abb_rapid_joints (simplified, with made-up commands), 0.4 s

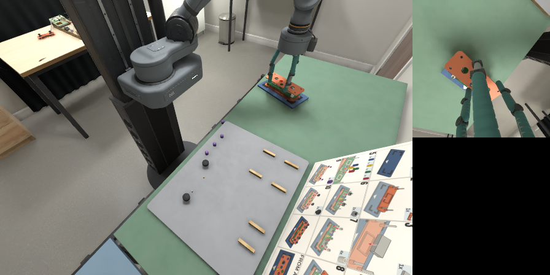R joints -84 56 36 93 -17 59 31, 429 343 93, 1 -1 -100, -30 -95 1, 81. Torso joints 720. Base. Camera 605 -362 572, -41 47 -78, 79 61 -5
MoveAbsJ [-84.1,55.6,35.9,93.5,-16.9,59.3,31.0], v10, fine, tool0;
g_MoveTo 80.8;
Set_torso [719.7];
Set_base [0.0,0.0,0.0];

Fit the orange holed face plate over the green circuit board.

MoveAbsJ [-85.1,51.3,39.1,89.5,-16.6,59.8,35.7], v150, fine, tool0;
g_MoveTo 71.7;
Set_base [0.0,0.2,0.0];
